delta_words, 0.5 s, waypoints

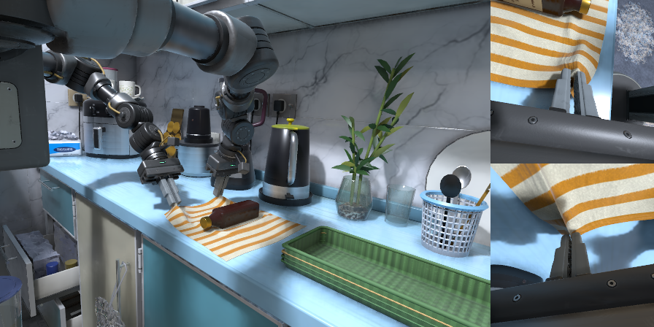R -68 258 889, -24 94 24, -70 0 -71, 2. L -175 256 780, 50 70 -50, -71 -1 -71, 7. Camera 297, 1 19 98, 100 -5 0

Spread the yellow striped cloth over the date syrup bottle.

R right 1 up 7 tipaway 0 close 1 L right 3 up 6 near 3 tipaway 0 close 1
